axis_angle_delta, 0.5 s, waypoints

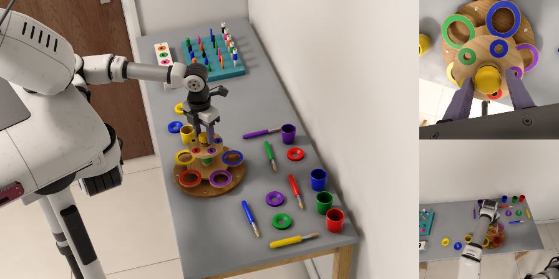R 617 123 159, 0 0 -100, 21 -98 0, 45. Base. Camera -9 -1046 1334, 36 65 -67, 83 -55 -10

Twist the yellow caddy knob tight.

position: 0.0 0.1 0.0; rotation: 0.00 -0.01 1.00 64.8
base: 0.0 0.0 0.0
